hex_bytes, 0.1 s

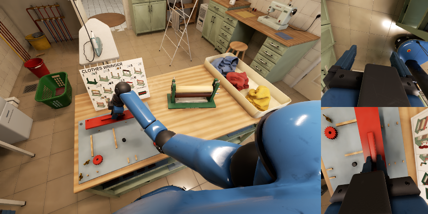R -276 656 439, -43 90 -8, -31 -7 95, 15. L -729 782 -37, 0 100 0, 94 0 35, 94. Base. Head -21 52. Camera 1624, 0 79 61, 100 0 0

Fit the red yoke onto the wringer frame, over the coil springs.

7918666F07CA80A7FAE8B800800800800800800000800800800800800
